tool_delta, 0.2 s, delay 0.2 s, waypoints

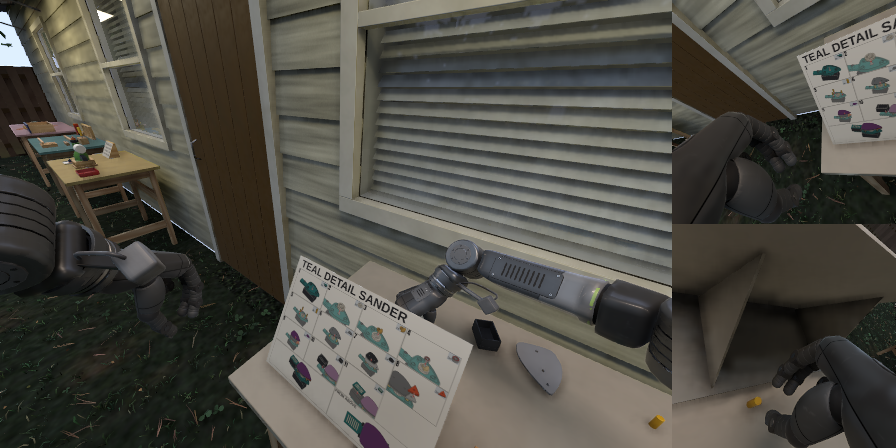R 175 512 414, 0 100 0, -99 0 -15, 23, tips 15 28 124, 24 66 126, 6 66 126, -10 41 66, -21 40 60. L -224 291 266, 0 100 0, -17 0 -99, 19, tips 15 -30 124, 24 -63 125, 7 -64 125, -10 -41 66, -21 -39 60. Base. Camera 614, 0 46 89, 100 0 0

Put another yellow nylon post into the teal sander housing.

R499511540500499498501t500500500i500500500m500500500l499500500 L500500500500500499501t500499499i500499501m500500500r500500500l501500500 B500500501
